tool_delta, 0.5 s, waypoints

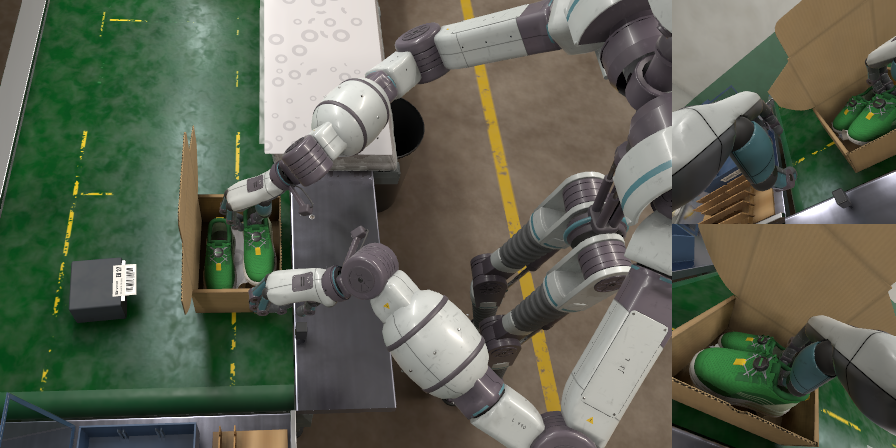R -93 1368 818, -7 100 0, -100 -7 -5, 1, tips 22 49 151, 30 69 153, 6 72 154. L -6 1257 557, -18 98 -2, 98 18 5, 44, tips 19 -14 150, 21 -102 151, 9 -54 93. Base. Camera 1480, 7 85 52, 100 -8 0

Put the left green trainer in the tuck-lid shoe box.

R499491539500500500499t502523491i499485494m501492496 L500500500500500500499t501500500i500500500m500500499 B500500500
